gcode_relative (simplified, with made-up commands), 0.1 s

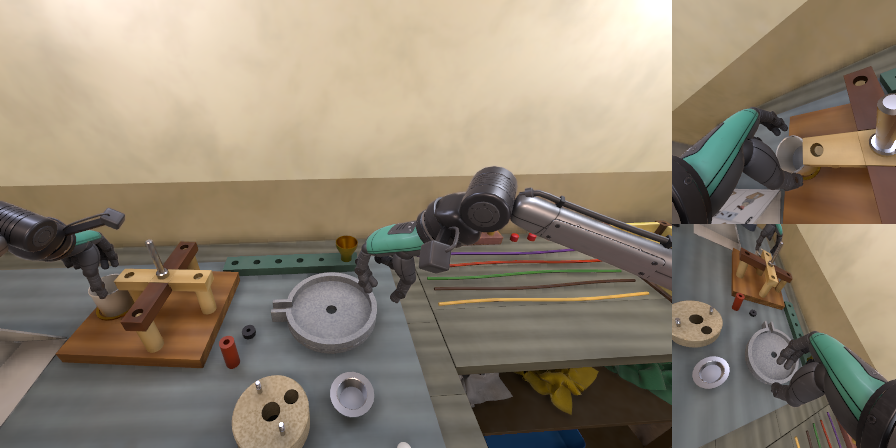R 468 -106 193, 0 0 -100, 64 77 0, 28, tips 15 25 125, 24 68 125, 6 68 125, -10 40 66, -22 40 59. L 602 421 124, 2 0 -100, -94 -34 -2, 72, tips 15 -2 125, 24 -89 126, 6 -90 126, -10 -42 58, -22 -41 52. Base. Head -4 29. Camera 131 -6 552, 82 -6 -56, -7 -100 1

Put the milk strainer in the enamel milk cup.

T2 G91 G1 X-5.9 Y-13.6 Z17.8 A0.0 B0.0 C-0.7 S81.2
T2 M100 (thumb) 0.0 3.4 0.1
T2 M100 (index) 0.0 -4.4 0.2
T2 M100 (middle) 0.0 -4.1 0.1
T2 M100 (ring) 0.0 0.6 1.8
T2 M100 (little) -0.1 0.4 1.1
